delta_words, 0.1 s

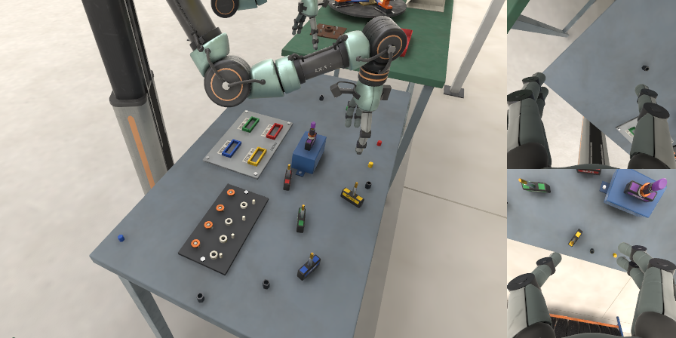R 252 500 631, -1 100 0, 6 0 100, 83, tips 0 -54 146, 12 46 147, -12 46 147. L 200 518 1250, 0 100 0, 38 0 -92, 126, tips 0 75 145, 12 -74 147, -12 -74 147. Base. Camera 1512, 0 70 71, 100 0 0

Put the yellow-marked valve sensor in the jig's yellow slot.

R right 2 down 10 near 7 cw 5 close 17t500508500i500488500m500488500 L right 0 B500500500
